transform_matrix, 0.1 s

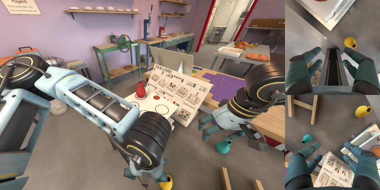R 338 -231 232, 7 1 -100, -6 100 1, 56, tips 18 -37 131, 19 36 131, -19 36 131, -19 -36 131. L 222 5 171, 0 1 -100, -1 -100 -1, 55, tips 18 35 131, 19 -36 131, -19 -36 131, -19 36 131. Base. Camera 138 6 554, 77 7 -63, 9 -100 0
right matrix: -0.996 -0.055 0.072 0.338 -0.054 0.998 0.013 -0.231 -0.073 0.009 -0.997 0.232; gripper: 0.056; thumb: 0.018 -0.037 0.131; index: 0.019 0.036 0.131; middle: -0.019 0.036 0.131; ring: -0.019 -0.036 0.131
left matrix: 1.000 -0.006 -0.001 0.222 -0.006 -1.000 0.008 0.005 -0.001 -0.008 -1.000 0.171; gripper: 0.055; thumb: 0.018 0.035 0.131; index: 0.019 -0.036 0.131; middle: -0.019 -0.036 0.131; ring: -0.019 0.036 0.131
base: 0.000 0.000 0.000

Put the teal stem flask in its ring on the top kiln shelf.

right matrix: -0.999 -0.029 0.046 0.358 -0.029 1.000 0.001 -0.302 -0.046 0.000 -0.999 0.216; gripper: 0.057; ring: -0.019 -0.037 0.131
left matrix: 1.000 -0.006 -0.001 0.222 -0.006 -1.000 0.009 0.005 -0.001 -0.009 -1.000 0.170; thumb: 0.018 0.036 0.131; ring: -0.019 0.037 0.131
